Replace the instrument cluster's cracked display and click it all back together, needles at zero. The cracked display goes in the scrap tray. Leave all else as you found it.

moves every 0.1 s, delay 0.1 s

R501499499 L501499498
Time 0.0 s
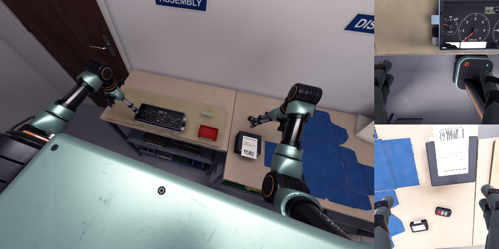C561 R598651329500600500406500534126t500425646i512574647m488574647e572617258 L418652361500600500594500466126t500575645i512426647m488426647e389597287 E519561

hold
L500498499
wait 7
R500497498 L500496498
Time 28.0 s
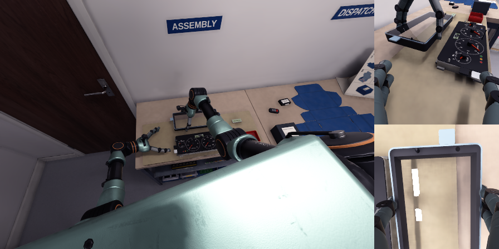C560 R498694368472596495484500599114t500435646i512566648m488566647e540617298 L466688334579542544548500413126t500575645i512426647m488426647e440627240 E480560

R500516498
R500512498
R500507499i500471503
R500503499
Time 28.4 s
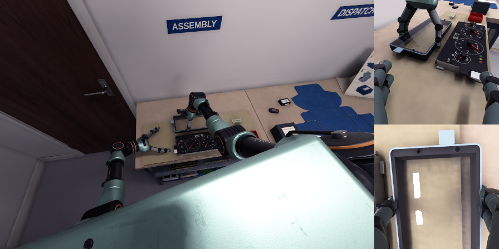C560 R498700368473596496485500599114t500435646i512566648m488566647e539616300 L466688334579542544548500413126t500575645i512426647m488426647e440627240 E480560

hold
hold
Rt500527502i500478503m500477503
R500500499t500509502i500493502m500492502
Rt500499500i500501500m500501500
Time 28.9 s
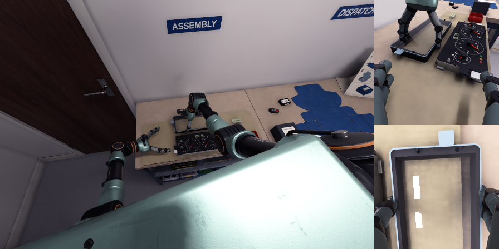C560 R498701369473596496484500599115t500434646i512566648m488566647e539615301 L466688334579542544548500413126t500575645i512426647m488426647e440627240 E480560

R501497498t500498500i500502500m500502500
R501492498t500498500i500503500m500503500
R500486499t500497501i500503501m500504501
R500480499t500493500i500504500m500505500
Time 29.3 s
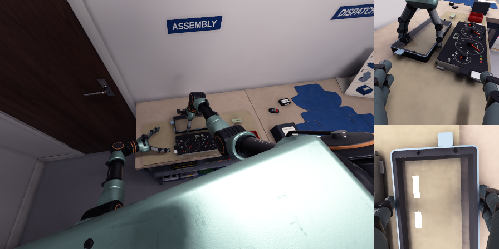C560 R498698368473596496484500599123t500430646i512570647m488570647e540617299 L466688334579542544548500413126t500575645i512426647m488426647e440626240 E480560

R500476498
R501484498t500497499i500502499
hold
hold
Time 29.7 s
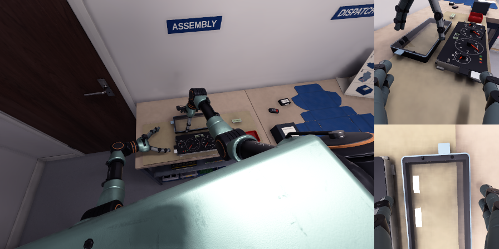C560 R498692368473596496484500599126t500425646i512573647m488573647e540618297 L466688334579542544548500413126t500575645i512426647m488426647e440627240 E480560

hold
R502495497500499500500t500504500i500496500m500496500
R506491494501498499500t500512500i500488500m500489500
R511492489502497498500t500512500
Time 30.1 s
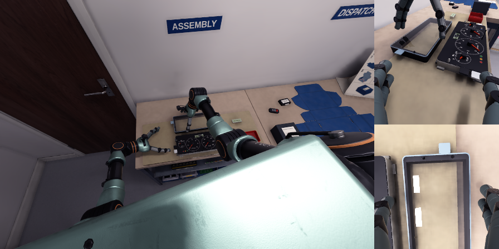C560 R499690367473596496483499599121t500430646i512568647m488568648e541619295 L466688334579542544548500413126t500575645i512426647m488426647e440626240 E480560

R515496484502496497500t500510499i500490499m500490499
R519498481502495496500t500507499i500490499m500490499
R522499479503495496500t500506500i500489500m500490500
R526500476503494495500t500506500i500488500m500489500
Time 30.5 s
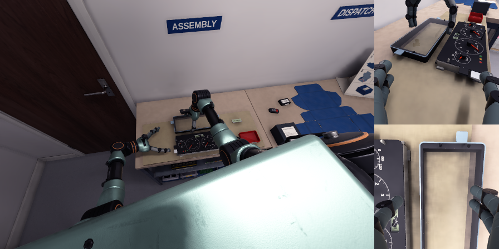C560 R507689360479598498476497597096t500442645i512554646m488555647e546624286 L466688334579542544548500413126t500575645i512426647m488426647e440627240 E480560

R527500474503493495500t500506500i500488497m500488499
R527499473503492495500t500507500i500488493m500489495
R528499472503492494500t500508500i500487486m500488489
R527499474503493494500t500509499i500488487m500487485
